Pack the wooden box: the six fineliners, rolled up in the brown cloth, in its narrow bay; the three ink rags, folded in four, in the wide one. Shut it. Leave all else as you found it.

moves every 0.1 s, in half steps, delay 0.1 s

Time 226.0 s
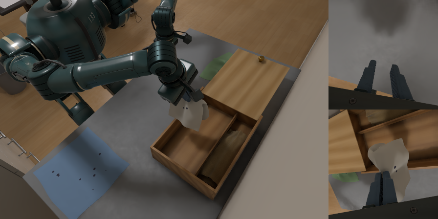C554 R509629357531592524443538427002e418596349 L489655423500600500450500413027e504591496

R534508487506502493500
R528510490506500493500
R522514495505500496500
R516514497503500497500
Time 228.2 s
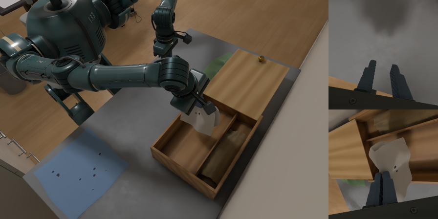C554 R517633355536589529445545430002e427602359 L489655423500600500450500413027e504591496

R508520508504500498500
R508522508
R509522509504500498500
R508524508
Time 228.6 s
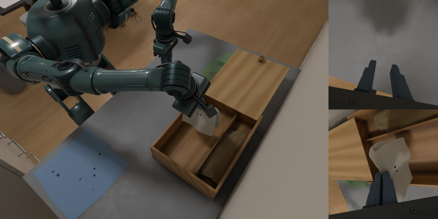C554 R519637356536588531446547431002e427604358 L489655423500600500450500413027e504591496

R509524509502498499500
R507524510502498499500
R507524510501500497500
R507522506
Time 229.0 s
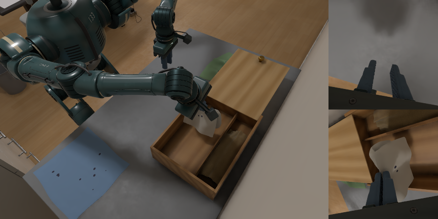C554 R520643358536587533446549431002e428607358 L490655423500600500450500413027e504591496

R508522508502500499500
R506524508
R502524505
R498520496
